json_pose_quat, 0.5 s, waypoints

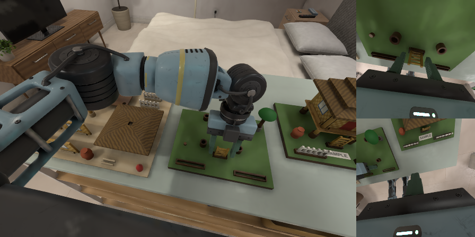R 421 -351 279, 0 -1 -100, -1 -100 1, 0. L 427 -68 52, -27 0 -96, 0 -100 0, 51. Base. Head 12 51. Camera 196 15 463, 62 13 -78, 20 -98 0
{"right": {"position": [0.421, -0.351, 0.279], "rotation": [0.003, 1.000, -0.006, -0.001], "gripper": 0.000}, "left": {"position": [0.427, -0.068, 0.052], "rotation": [0.000, 0.991, -0.002, -0.136], "gripper": 0.051}, "base": [0.000, 0.000, 0.000], "head": [0.201, 0.892]}

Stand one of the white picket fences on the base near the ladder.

{"left": {"position": [0.428, -0.069, 0.081], "rotation": [0.001, 0.990, -0.002, -0.138]}}
